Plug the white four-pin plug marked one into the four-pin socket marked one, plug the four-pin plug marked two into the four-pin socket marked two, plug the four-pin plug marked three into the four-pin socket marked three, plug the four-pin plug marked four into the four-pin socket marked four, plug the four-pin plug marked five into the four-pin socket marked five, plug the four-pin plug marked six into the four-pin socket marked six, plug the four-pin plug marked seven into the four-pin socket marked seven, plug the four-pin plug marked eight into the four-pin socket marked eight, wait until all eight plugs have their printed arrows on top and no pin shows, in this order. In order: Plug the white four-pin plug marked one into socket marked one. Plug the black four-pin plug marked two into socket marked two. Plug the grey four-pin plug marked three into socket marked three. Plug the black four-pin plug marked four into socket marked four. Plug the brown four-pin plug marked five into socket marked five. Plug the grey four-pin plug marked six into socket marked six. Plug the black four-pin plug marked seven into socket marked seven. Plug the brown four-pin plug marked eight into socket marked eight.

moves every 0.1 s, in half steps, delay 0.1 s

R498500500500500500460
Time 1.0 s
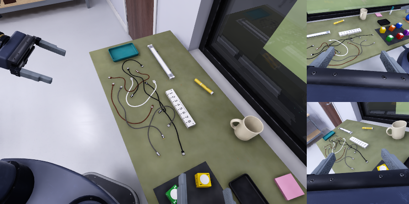C558 R540612260512537592594527477110e493526223 L435596339588548496498497400110e355529279

R494504509500498502460 L498500498
R488508524497494504460 L498498498
R481516541493490505500
R474522558491486507460
R467530573488482508460
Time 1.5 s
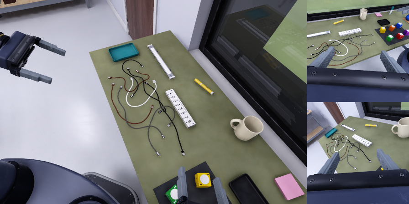C558 R537615268504541591594529483074e492526222 L435596338588548496498497400110e355529279

R461536585484476509460
R458538590482472509460
R458536592481470507472
R458536592479470502500
R458536592480468501500
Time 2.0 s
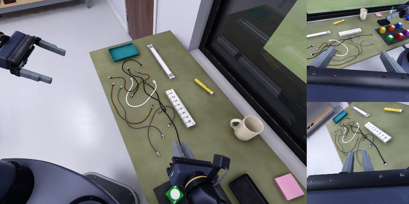C558 R526625292479555581594535501018e502529220 L435596339588548496498497400110e355529279

R458536592480468497500
R457538596481470495500
R457536594485472491500
R455538596488474488500
R455538596491476484500
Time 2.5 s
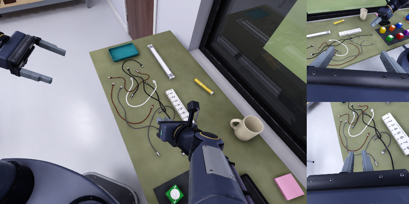C558 R515636318462568563592531522018e522538230 L435596339588548497498497400110e355529279

R452538599495480481500
R454540600501484482500
R452542603505488483500
R454540602507494483500
R452540603511496484500
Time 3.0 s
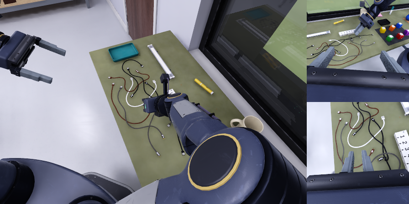C558 R502647345465574558592517535018e529548256 L435596339588548497498497400110e355529279

R452542603513500486500
R453542604514504488500
R456540602516506493500
R456542602517506495500
R461542593515506495500
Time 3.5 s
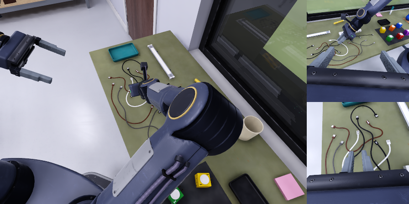C558 R489658373473569567594504534018e526564280 L435596339588548496498497400110e355529278

R468538580511506496500
R476534559509506497500
R485534542506504499500
R494524523
hold
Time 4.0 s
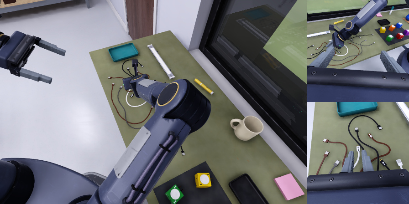C558 R483667388476565572595500531018e523578292 L435596339588548496498497400110e355529278

hold
hold
hold
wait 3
R501498496
hold
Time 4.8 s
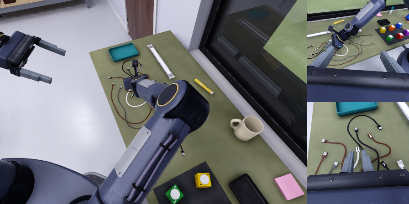C558 R483667388476565573595500531018e523578292 L435596339588548496498497400110e355529278

hold
R500498502
R494508511500498500500
R488520520
R485526526500496500500
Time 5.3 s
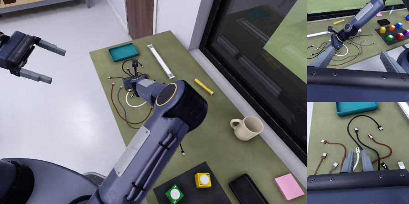C558 R482669391476565572595500532018e522580294 L435596339588548496498497400110e355529278

R485528528
R490522521502498500500
R494516511
R499508504
hold
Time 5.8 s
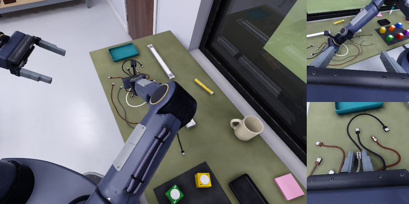C558 R480675396474564572594500534018e519586298 L435596339588548496498497400110e355529278

hold
R500502498500500500482
hold
hold
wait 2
R498502498
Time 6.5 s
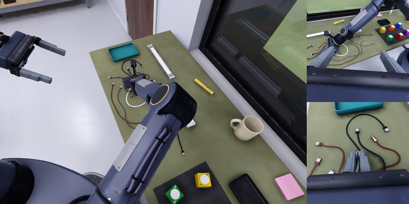C558 R480675396474564573594500533009e520587298 L435596339588548496498497400110e355529278

R498498498
R500482498498502502500
R505464495498508502500
R519456483497520504500
R534462469495532505500e485440483
R550474460493546505500e481440482
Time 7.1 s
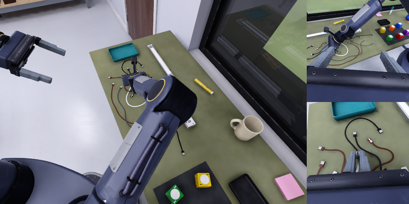C558 R484667392483565574598503520009e517576296 L435596339588548496498497400110e355529278

R555484453493556505500e476448486
R560496449493562505500
R560500449493566503500
R559502451494568499500
R557500451496568497500
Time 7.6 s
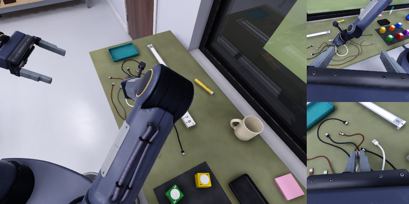C558 R499666380521569569594506466009e511566294 L435596339588548496498497400110e355529278

R558500449499570496500
R556502449499568494500
R560506449499564492500
R561510452500560490500
R557518463500548490500
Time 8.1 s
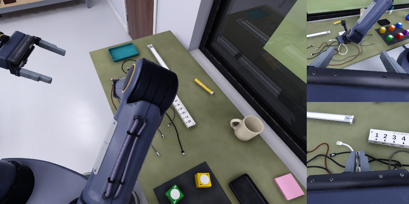C558 R514667368559567545559502419009e505568297 L435596339588548496498497400110e355529278

R551522476500536490500
R540526491501522494500
R528526501
R516516503
R506504501500500500500
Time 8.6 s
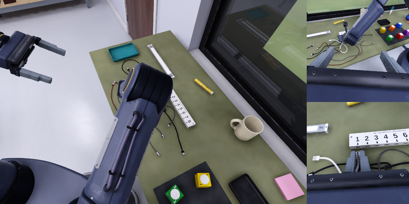C558 R524673366569564533543500410009e505575301 L435596339588548496498497400110e355529278

hold
R498500498
hold
R502498498
R506496499
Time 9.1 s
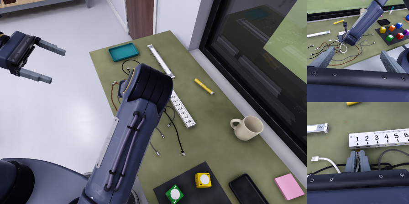C558 R524673366569564533543500410009e505575301 L435596339588548496498497400110e355529278

R508498499
R508498499
R506498501
R506498501
R508498501
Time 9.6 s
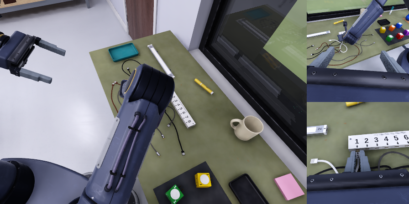C558 R525673366569564533543500410009e505575301 L435596339588548496498497400110e355529278

R510498502
R508498501
R508498501
hold
hold
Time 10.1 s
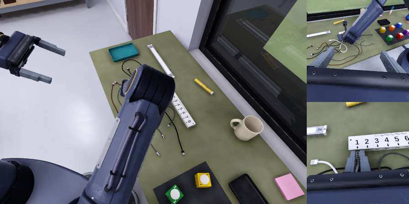C558 R526673366569565533544500410009e506575301 L435596339588548496498497400110e355529278

R508500501
R511502504
R513502504
R515500505
hold
hold
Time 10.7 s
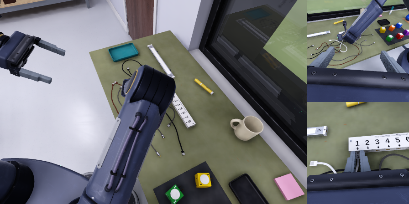C558 R527674367569565533544500410009e506575301 L435596339588548496498497400110e355529278

R506498499
R501498496
R499498496
hold
hold
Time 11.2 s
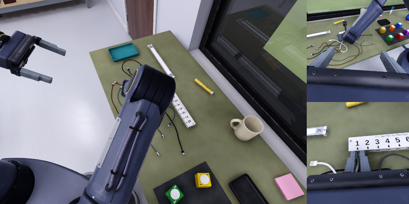C558 R527674367569564533544500410009e506575301 L435596339588548496498497400110e355529278

R499498496500500498515
R499498496500500500508
L500500498
hold
hold
L500498498
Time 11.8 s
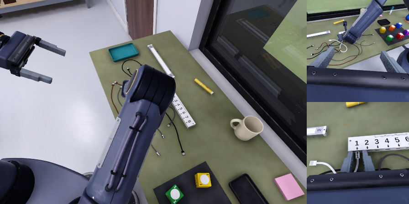C558 R527673366569564533544500410020e506575301 L435596339588548496498497400110e355529278

hold
hold
R495490495
R488472490
R483462481495496507500
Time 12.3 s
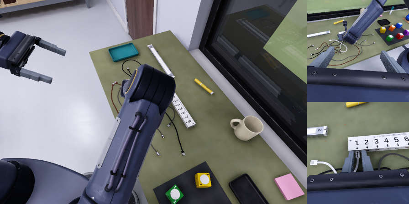C558 R525671366569564533544500410017e506573300 L435596339588548496498497400110e355529278

R482462473484492522500
R488468463473486536500
R489474459467480547500
R492478454462478552500
R492482452462476554500
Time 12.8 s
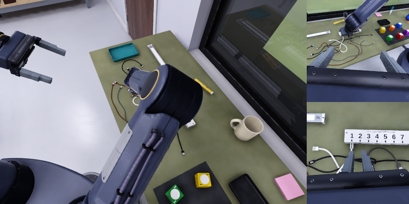C558 R522663356540589522556495417017e519562285 L435596339588548496498497400110e355529279

R490488452464478553500
R490494454470480545500
R493506460475484536500
R497522473483490526500
R496524485489496514500
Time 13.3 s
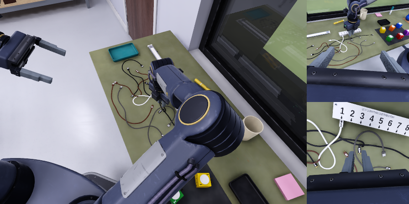C558 R520664346503600502570500428017e533568277 L435596339588548496498497400110e355529279

R497512493495498505500
hold
R500498498
hold
R500504498505500497497
R500512498510502490500
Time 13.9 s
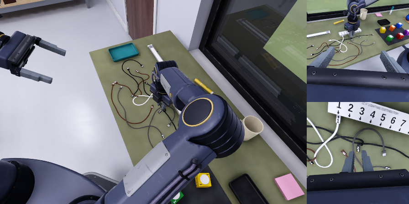C558 R520666346500600500571500429017e533570278 L435596339588548496498497400110e355529278

R501522496518502481500
R501528496523502476500
R499530496522502477500
R498526498519502483500
R498524498512500488500
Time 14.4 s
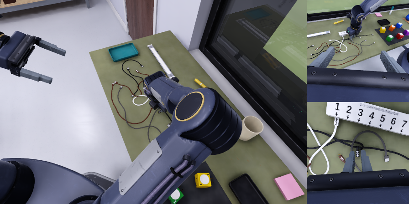C558 R520672345518597516569500428014e528565279 L435596339588548496498497400110e355529278

R500520500
R502512500
R500504498
hold
hold
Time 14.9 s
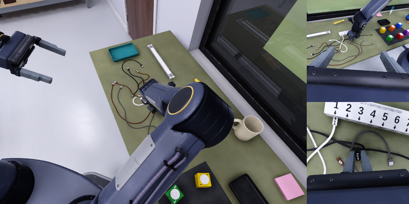C558 R520676345521596520569500428014e527565281 L435596339588548496498497400110e355529279

R500502498500500500500
hold
R501500496498500502500
R499498496493500505500
R495496493488502510500
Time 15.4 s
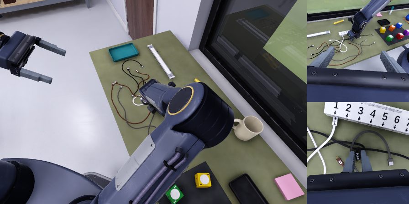C558 R520676345521596520569500428014e528566280 L435596339588548496498497400110e355529279

R495498493483502517500
R495500493480500521500
R497502495480500523500
R498502498482500519500
R500504500490500512500
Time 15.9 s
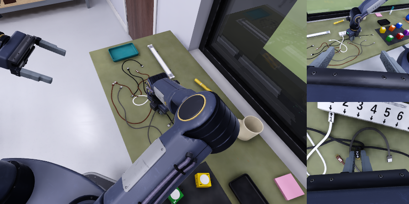C558 R519676344504600503568500427014e533573280 L435596339588548496498497400110e355529278

R500502500495500505500
R502502500
R502502500500500500500
R502502500
hold
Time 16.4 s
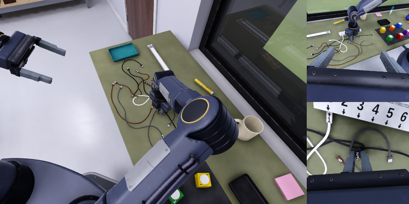C558 R519676345500600500569500427014e534575281 L435596339588548496498497400110e355529279

hold
R502502498500500500486
hold
hold
R500502498500500498500
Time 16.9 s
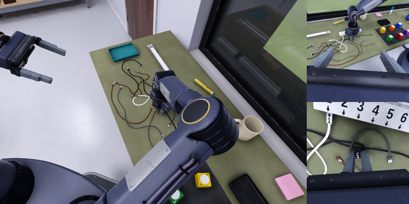C558 R519677345499600500569500427012e534575281 L435596339588548496498497400110e355529279

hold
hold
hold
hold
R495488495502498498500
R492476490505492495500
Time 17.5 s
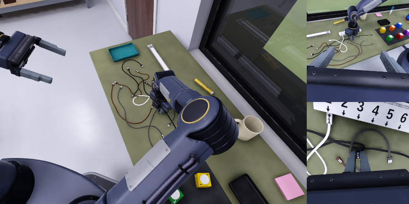C558 R519676345500600500569500428009e534574280 L435596339588548496498497400110e355529279

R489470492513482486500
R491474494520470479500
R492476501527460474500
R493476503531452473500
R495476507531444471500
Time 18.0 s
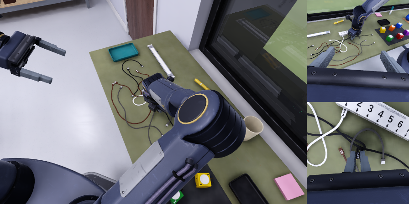C558 R517669344516596522587497451010e530562275 L435596339588548496498497400110e355529278

R496480510531442471500
R498486512529440473500e501482482
R498490512527438474500e518500479
R500492512525436476500e533514473
R500494512523434476500
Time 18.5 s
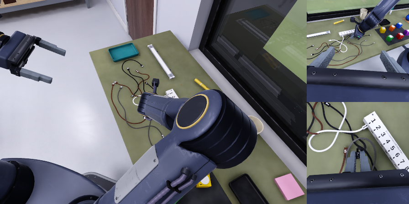C558 R516666347516582555598480502009e531559270 L435596339588548496498497400110e355529279

R500496510521434475500
R502498511519432475500
R502498511515432474500
R502500511511430473500
R502500511507432473500
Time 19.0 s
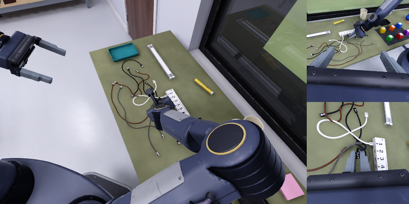C558 R517666350493572569572455553009e542566261 L435596339588548496498497400110e355529279

R505502509503434472500
R507504509497434469500
R505504509491436468500
R506504511484438465500
R508506512478442464500
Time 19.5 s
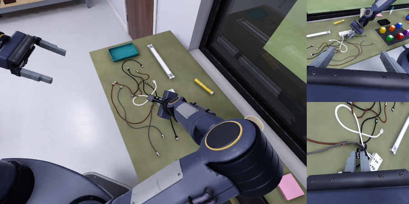C558 R518668353476579556515447583009e538564266 L436596339588548496498497400110e355529279

R510508514470446462500
R510510512464452461500
R512510512460462463500e427506579
R514512513457468466500
R514512511460476471500
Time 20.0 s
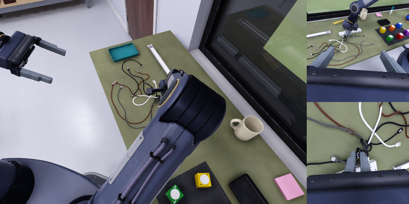C558 R522670357489598517465480592009e520564286 L435596339588548496498497400110e355529279

R513514508466484476500
R515518509480492484500
R515522509491498494500
R511516504498500500500
hold
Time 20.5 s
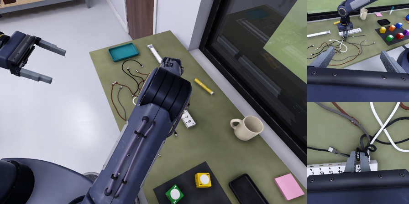C558 R526675359500600499457501590009e513572296 L435596339588548496498497400110e355529278

hold
hold
hold
hold
hold
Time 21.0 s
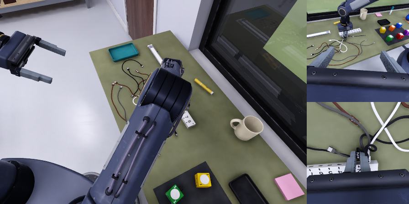C558 R526675359500600500457500590009e514572296 L435596339588548496498497400110e355529278

hold
hold
hold
hold
hold
